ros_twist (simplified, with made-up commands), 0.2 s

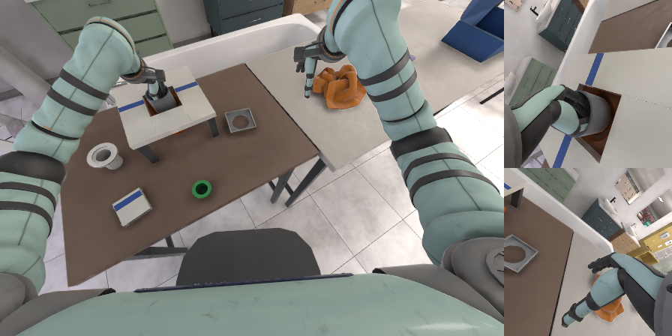R 541 -169 1009, 0 0 -100, 100 0 0, 81, tips 13 -10 103, 18 89 104, 3 90 105. L 576 245 921, -21 6 -98, -98 -1 21, 2, tips 11 -37 101, 18 -54 105, 4 -49 103. Base. Camera 150 -4 1308, 43 -4 -90, -6 -100 1

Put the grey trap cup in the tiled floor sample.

right_twist: {linear: {x: 0.000, y: 0.000, z: 0.000}, angular: {x: 0.00, y: 0.00, z: 0.00}}
right_gripper: {position: 0.081}
right_thumb: {thumb_x: 0.000, thumb_y: 0.000, thumb_z: 0.000}
right_index: {index_x: 0.000, index_y: 0.000, index_z: 0.000}
right_middle: {middle_x: 0.000, middle_y: 0.000, middle_z: 0.000}
left_twist: {linear: {x: -0.004, y: 0.005, z: -0.075}, angular: {x: 0.11, y: 0.01, z: 0.00}}
left_gripper: {position: 0.057}
left_thumb: {thumb_x: 0.000, thumb_y: 0.000, thumb_z: 0.000}
left_index: {index_x: 0.000, index_y: 0.000, index_z: 0.000}
left_middle: {middle_x: 0.000, middle_y: 0.000, middle_z: 0.000}
cmd_vel: {linear: {x: 0.000, y: 0.000}, angular: {z: 0.00}}
